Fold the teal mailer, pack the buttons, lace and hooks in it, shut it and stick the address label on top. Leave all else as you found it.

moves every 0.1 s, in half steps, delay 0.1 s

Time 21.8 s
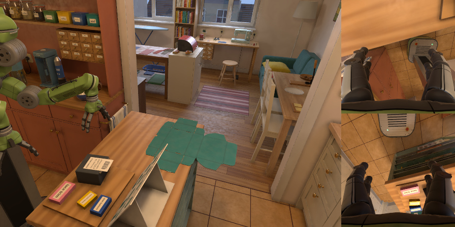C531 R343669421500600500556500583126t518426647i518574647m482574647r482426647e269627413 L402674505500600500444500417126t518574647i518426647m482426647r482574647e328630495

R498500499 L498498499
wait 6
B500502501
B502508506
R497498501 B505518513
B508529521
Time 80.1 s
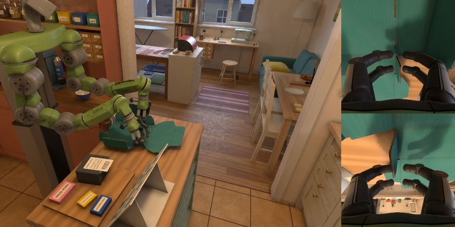C531 R471691492550586490520500598016t518485630i518517630m482517630r482483630e368664487 L462692552496600508519493598016t518515631i518483631m482484631r482517631e393646568

Rt500502500i500495500r500505500 L496498501500498500500t500498500i500505500m500505500r500495500
Rt500503500i500495500m500495500r500505500 Lt500497500i500505500m500505500r500495500
Rt500503500i500495500m500495500r500505500 Lt500497500i500505500m500505500r500495500
Rt500504500i500495500m500495500r500505500 Lt500496500i500505500m500505500r500495500
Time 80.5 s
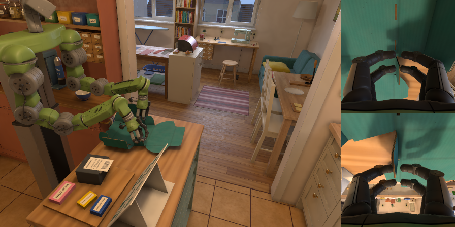C531 R470691492550586490519500598008t518487631i518511630m482511631r482489631e367664487 L462691552496600508519493598008t518513631i518488631m482489631r482511631e392646569

Rt500504500i500495500m500495500r500505500 L498498499t500496500i500505500m500505500r500495500
R506498500t500504500i500495500m500495500r500505500 L505498497t500496500i500505500m500505500r500495500
R520498498t500499500i500498500m500498500r500501500 L516498495t500496500i500504500m500500499r500500499
R539498495500498500500t500506495i500490493m500491493r500510493 L533498494500498500500t500496500
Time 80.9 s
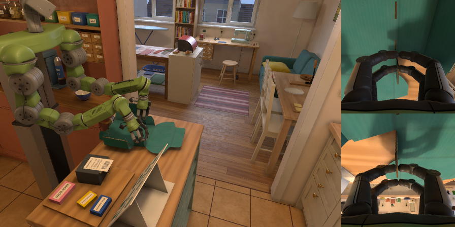C531 R471691492550586490519500598000t518491631i518507631m482507631r482493631e368664487 L463691551496600508519493598000t518508631i518494631m482493632r482508632e393646568

R557500492500496500500t500512490i500481485m500482485r500519485 L549500492500496500500t500497497i500506496m500508495r500491495
R572500491500494500500t500517487i500476480m500476479r500525479 L564500490500494500500t500500498i500503497m500506497r500494497
R580498491500494500500i500477481r500524480 L570498490501494498500t500499498i500504497m500506498r500494498
R585496491501494498500t501517488i500476481m500476482r500524481 L573498489499496497500
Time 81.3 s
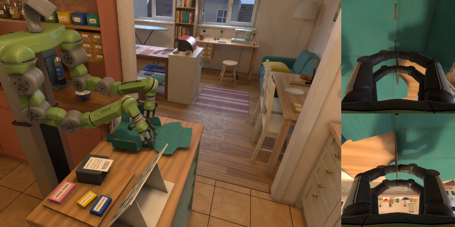C531 R485691491550586492516500599000t518492630i518506629m482506629r482495629e378661487 L475691549495600508515493599000t518508630i518495630m482492631r482508631e403643566

R583496490499494497500 L571498488499496497500i500503499
R574496490499494497500 L564498488501494498500
R563496492m500476481 L555498490
R544496495501498498500 L538498493
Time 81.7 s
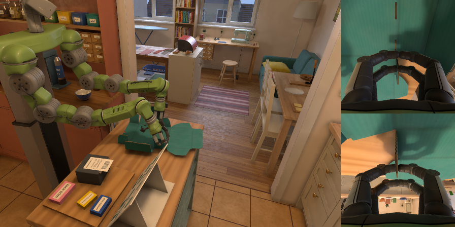C531 R503691489551586494512500599000t519492630i518506630m482505629r482495629e393653487 L490691547494600508512493599000t518508630i518495630m482493631r482508631e417636563

R524496497501498498500 L521498498499498497500
R509496499 L506498500t500499499i500502498
hold
hold
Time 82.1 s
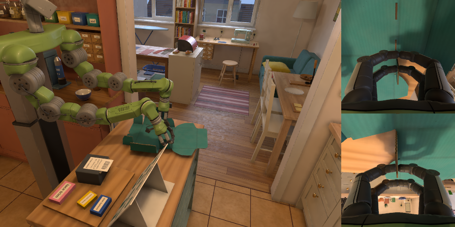C531 R508691488551586495511500599000t519492630i518506630m482505629r482495629e399649487 L495691546495600507511493599000t518508630i518495630m482493631r482508631e423632562

hold
hold
hold
hold
hold
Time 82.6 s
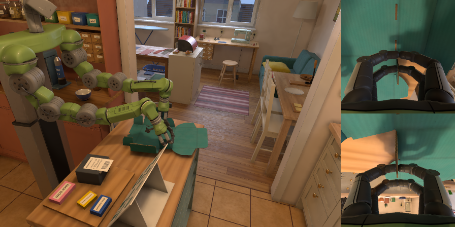C531 R508691488551586494511500599000t519492630i518506630m482505629r482495629e399649487 L495691546495600507511493599000t518508630i518495630m482493631r482508631e422633562

Lt500501500i500500499m500503498r500496498
Lt500508501i500491501m500494499r500506499
Lt500519501i500479501m500482500r500518500
Lt500521501i500476501m500478500r500522500
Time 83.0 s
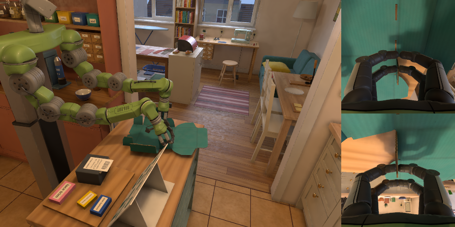C531 R508691488551586494511500599000t519492630i518506630m482505629r482495629e399649487 L495691546495600507511493599005t518512631i518491630m482490631r482510631e422633562

Rt499516488i501475480 Lt500515500m500482500r500518500
hold
hold
hold
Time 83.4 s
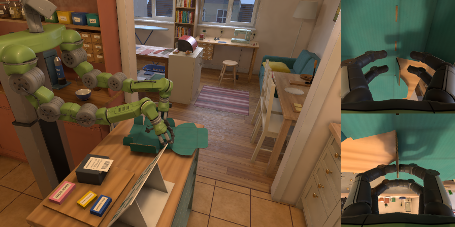C531 R508691488551586494511500599000t518492630i518506630m482505629r482495629e399649487 L495691546495600507511493599044t518531631i518470631m482470631r482530631e422633562

Ri501475479 L498496499
L498492499
L496484501
L496470501
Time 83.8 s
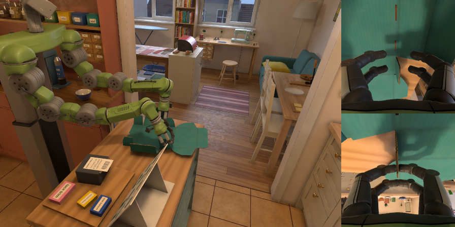C531 R508691488551586494511500599000t518492630i518506630m482505629r482495629e399649487 L495690546495600507511493599045t518531631i518469631m482470631r482531631e423632562

L488462492499500497500
L472462475495500494500
L454478459492500493500
L441500446490500491500e444540491
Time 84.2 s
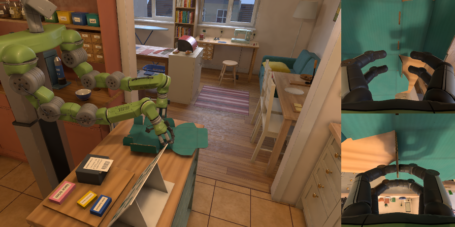C531 R508691488551586494511500599000t518492630i518506630m482505629r482495629e399649487 L491683543498600505511495599045t518531631i518469631m482470631r482531631e420631561

L436526444490502491500e439556494
Re504500499 L437546447490502493500e440562496
L448562457491500495500
L468580475495500496500
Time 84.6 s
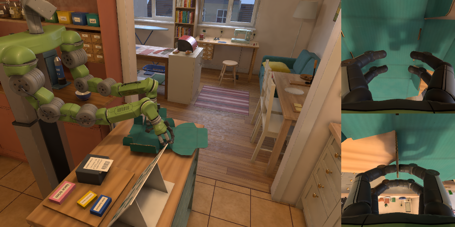C531 R508691488551586494511500599000t518492630i518506630m482505629r482495629e399649487 L479690531505600498511502599045t518531631i518469631m482470631r482531631e406642560

L485578489
L494554498
L498530499
L497520501
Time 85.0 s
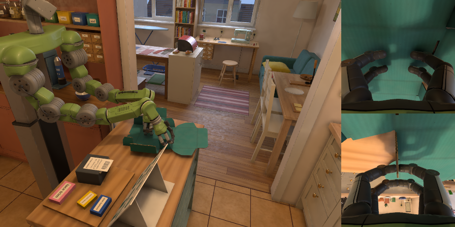C531 R508691488551586494511500599000t518492630i518506630m482505629r482495629e399649487 L476704529506600496511503599045t518531631i518469631m482470631r482531631e401651561

L496516499498500499500
Ri501475479 L496520499
Ri501475479 L496524501
Ri501475479 L496526501
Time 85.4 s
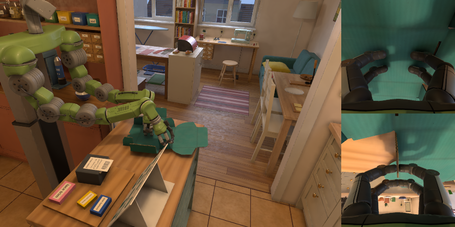C531 R508691488552585494511500599000t518492630i518506630m482505629r482495629e399649487 L476705529507600496512503599045t518531629i518469630m482470631r482531630e401652561

Ri501475479 L496528501t501500503
Ri501475479 Lt501500504i500501502
Ri501475479
Ri501475479 Lt500500505i500500503r500500501
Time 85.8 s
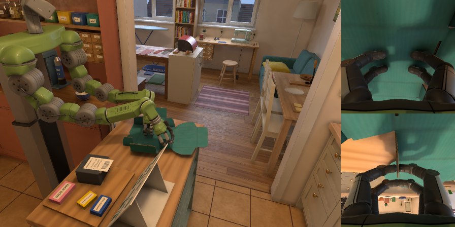C531 R508691488552585494511500599000t518492630i518506630m482505629r482495629e399649487 L476705529507600497512503599045t519531628i518469629m482470631r482530630e402652560

Ri501475479
R500500500499500502500i501475479 L494530500t500500505
R498500499501502504500i501475479 L494536500t500500505i500500503
R494498500501502504500i501475478 L494538500t500500506
R489494501501500504500i501475478 Li500500504
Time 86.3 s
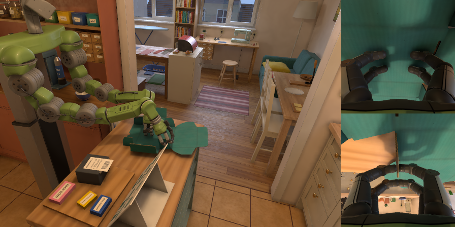C531 R507691488551586494511500599000t518492630i518506630m482505629r482495629e400649487 L476705529507600497512502599045t519530629i518469629m482470631r482530630e402652560

R482494503501500504500i501475479
R476492503i501475479
R472492504i501475478 L494540500t499500506
R470494503501500504500i501475478
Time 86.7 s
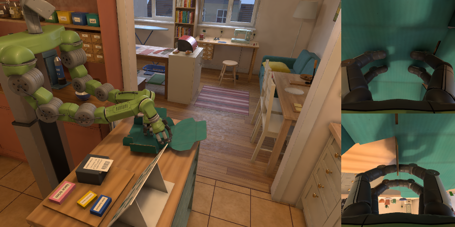C531 R504689489549587494512500599000t518492630i518506630m482505629r482495629e398649487 L476705529506600497512502599045t519530629i518469630m482470631r482530631e402651560

R467498505500500506500i501475478 Lt499500507i500500504
R467504505500500506500
R469508507500500506500
R469514507 Lt500501507
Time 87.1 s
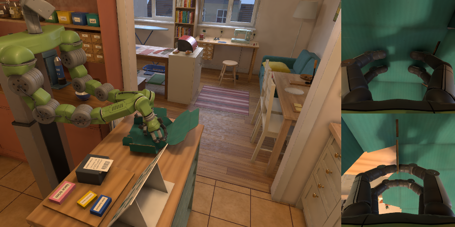C531 R497687489548588494512500599000t518492630i518506630m482505629r482495629e393651487 L476705529506600497511502599044t518530630i518469630m482470631r482530631e402651560

R475514505501498504500
hold
R497510501t500516489i501475477 L496542499
Ri501475477
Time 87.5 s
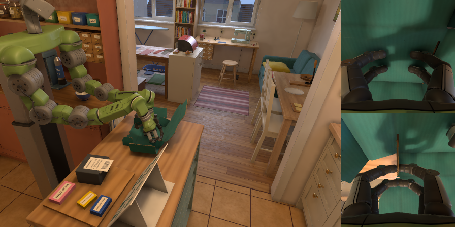C531 R492688490546588494512500599000t518492630i518506631m482505629r482495629e390653487 L476705529506600497512502599044t518530630i518469631m482470631r482530631e402651560

R501510503i501475477 Lt500502507
R497512503499500502500i501475477
R484516505500502500500
R471522506499502497500
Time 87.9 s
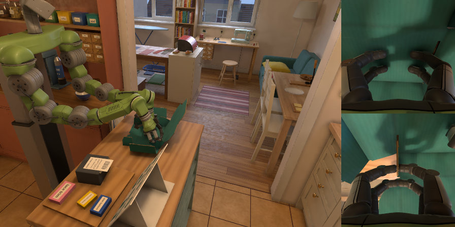C531 R492688490546589494513500599000t518492630i518506630m482505629r482495629e390653487 L476705529506600497512502599044t518530630i518470631m482470631r482530631e402651560

R469526507499502491500
R473526506498500485500
R477526506498500480500
R480524504496500480500 Lt499502507
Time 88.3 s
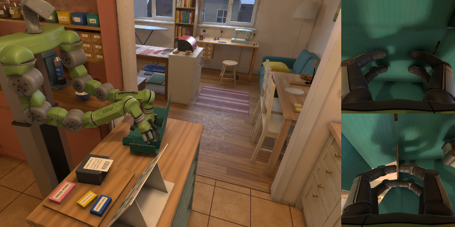C531 R485691490552585493514500599000t517492630i518506631m482505629r482495629e380660487 L476705529506600497512502599044t519530631i518470631m482470631r482530631e402651560

R484524504496498484500
R488526505497498491500 Lt499503507i500499503
R489532503t501517486i500475479
R489536503499500502500
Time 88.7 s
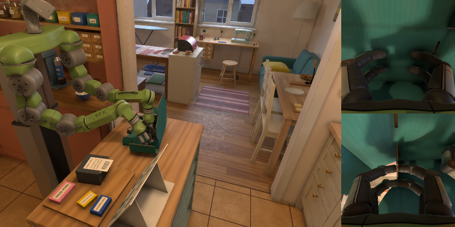C531 R483692491564576491514500599000t517492631i518506630m482505629r482495629e371666487 L476705529506600497512502599044t518530631i518470631m482470631r482530631e402651560

hold
hold
L498514499t500500503i500504501m500503500r500496500
L496482499496502499500t500497501i500506500m500505500r500495500
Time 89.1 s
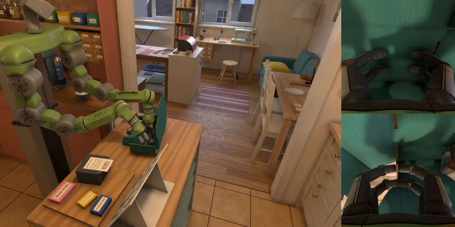C531 R483692491565575491514499599000t518492631i518506630m482505629r482495629e370667487 L476705529506600497511502599044t518530631i518470631m482470631r482530631e402651560

L494450500499504491500t500496499i500507499r500495500
L487418507500502481500t500495498m500505500r500495500
L475410520501500475500t500496499m500504500
L466416536504502472500
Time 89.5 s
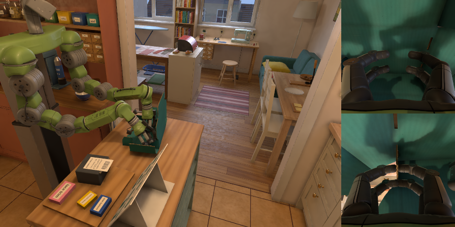C531 R483692491565575491514499599000t518492630i518506630m482505629r482495629e369667487 L475695529512599497513502599034t518526631i518476631m482474631r482525631e398650561

L462440562505500470500t500502499i500502499r500499499
L461468580504500472500t500495497i500512495m500511496r500489495
L463494581504500474500t500499500i500501500m500501500r500499500
L470512568505500478500t500496499i500504498m500504498r500496498
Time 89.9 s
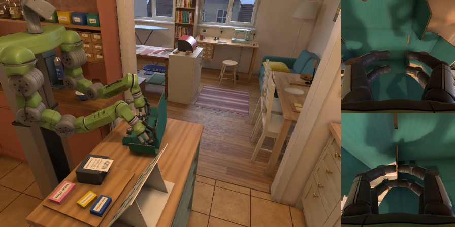C531 R483692491565575491514499599000t518492630i518506630m482505629r482495629e369667487 L468682541533594499513496599029t518525630i518479630m482479630r482521630e382655569

L483514541504500489500t500501501i500494502m500495502r500505502
hold
Lr500504502
L500502500
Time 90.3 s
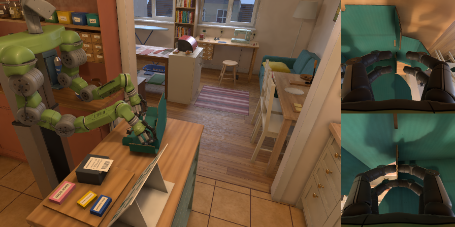C531 R483692491565575491514499599000t518492630i518506630m482505629r482495629e369667487 L464683550543590500513493599027t518522630i518479630m482479630r482521630e372661574

Lt500496500i500503500m500503500r500498500
L499514504t500493500i500505500m500505500r500495500
L500526506t500494500m500505500
L500532506i500505500m500505500r500495500
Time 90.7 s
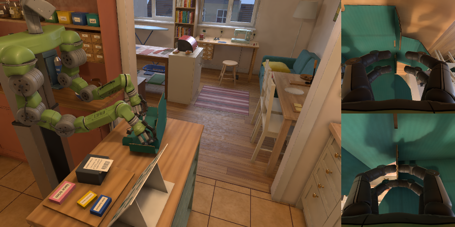C531 R483692491565575491514499599000t518492630i518506630m482505629r482495629e369667487 L464683550543590501513493599026t518521630i518479630m482479631r482521630e372661574

L500528506t500498500i500505500m500505500r500495500
L499518504i500505500m500505500r500495500
Lt500498500i500505500m500505500r500495500
Lt500497500i500505500m500505500r500495500
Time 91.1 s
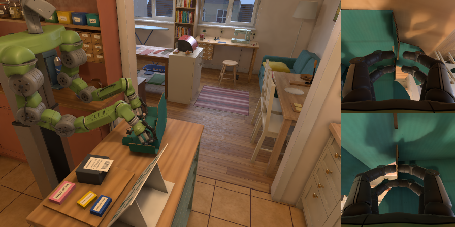C531 R483692491565575491514499599000t518492630i518506630m482505629r482495629e369667487 L464690552543590501513493599014t518515630i518486630m482486631r482515630e370663575

Lt500497500i500505500m500505500r500495500
L499500496t500496500i500505500m500505500r500495500
L499500491t500496500i500505500m500505500r500495500
L503500490501502498500t500496500i500505500m500505500r500495500
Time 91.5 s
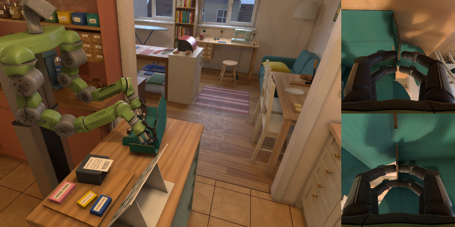C531 R483692491565575491514499599000t518492630i518506630m482505629r482495629e369667487 L464690551543590501513493599005t518512630i518491630m482491631r482509631e370663575

L507500492499502496500t500496500
L510502495498500493500t500495496i500509494m500510493r500491494
L516508496498500493500t500489491i500518486m500519485r500482485
L520514498499500491500t500484487i500525478m500525477r500475478
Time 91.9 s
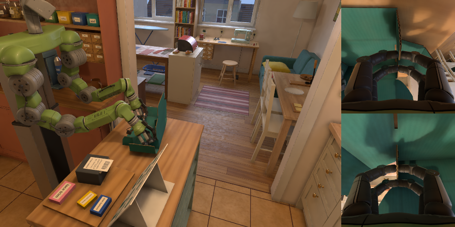C531 R483692491565575491514499599000t518492630i518506630m482505629r482495629e369667487 L465690550545589500513493599000t518509630i518494631m482494631r482506631e370664574

L521518500499502489500t501484489i500524481m500524479
L523520501499502489500i500524483m500524480r500476480
L525524499500502487500i500524484r500476481
L529526501500500487500
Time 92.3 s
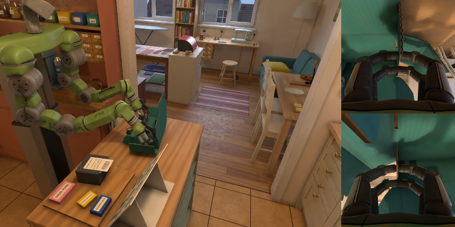C531 R483692491565575491514499599000t518492630i518506630m482505629r482495629e369667487 L468690549551586499514494599000t518509629i518494628m482495629r482505629e370665574

L529530501500500487500
L527532500498502485500
L523534499498502485500
L519530500498502485500t499484490i500525481
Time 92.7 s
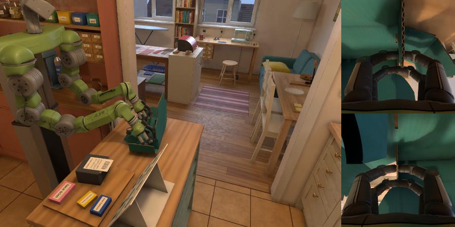C531 R483692491565575491515499599000t518492630i518506630m482505629r482495629e369667487 L474692548559581497513494599000t519509628i518494629m482495629r482505629e370668575

L517530499500502485500
L513528500500500487500
R496534501 L510524501501500490500
hold
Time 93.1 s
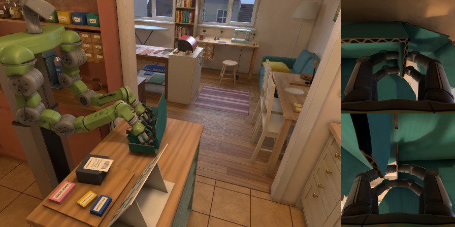C531 R483692491565575491515499599000t518492630i518506630m482505629r482495629e369667487 L477695547567574496513494599000t519509629i518494629m482495629r482505629e367671576

L503514503
hold
hold
L501508503501502503500t500489492i500517488m500517488r500483488
